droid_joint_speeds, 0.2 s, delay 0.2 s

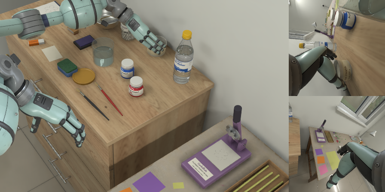R joints 104 20 -80 118 -109 102 -85, 454 11 274, 0 0 -100, 100 0 0, 96, tips 15 -12 123, 21 106 124, 4 106 125, -13 107 122. L joints 39 56 -7 43 93 -59 -120, 615 682 47, 60 36 -72, -54 84 -3, 96, tips 15 9 124, 21 -103 125, 4 -103 125, -12 -104 122. Torso joints 371. Camera 722 -600 1061, -7 70 -71, 99 13 3

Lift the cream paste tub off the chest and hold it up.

[0.00, 0.00, 0.00, 0.00, 0.00, 0.00, 0.00, 0.00, 0.000, 0.000, 0.000, 0.000, 0.000, 0.000, 0.000, 0.000, 0.000, 0.000, 0.000, 0.000, 0.12, -0.06, -0.02, -0.20, -0.02, -0.01, -0.14, 0.00, 0.000, 0.000, 0.000, 0.000, 0.000, 0.000, 0.000, 0.000, 0.000, 0.000, 0.000, 0.000, 0.000]
